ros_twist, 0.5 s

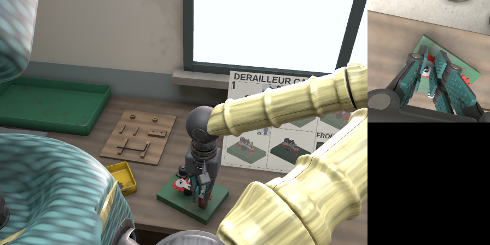R 524 -188 98, 0 0 -100, 14 99 0, 15. Camera -182 -251 897, 77 12 -62, 15 -99 -1

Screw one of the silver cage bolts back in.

twist: {linear: {x: 0.009, y: -0.024, z: 0.000}, angular: {x: 0.01, y: 0.00, z: 1.87}}
gripper: {position: 0.015}
